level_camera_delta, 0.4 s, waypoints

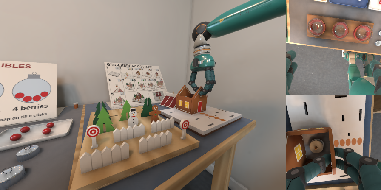R 244 57 398, 4 100 -7, 45 -8 -89, 1, tips 0 -10 145, 12 7 146, -12 8 146. L -416 -128 -57, 0 100 0, 83 0 56, 126, tips 0 75 145, 12 -74 147, -12 -74 147. Base. Head -34 10. Camera 169, 0 18 98, 100 0 0

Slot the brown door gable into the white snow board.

R500502500500500500515t500490500i500511500m500510500 L500500500 E499501
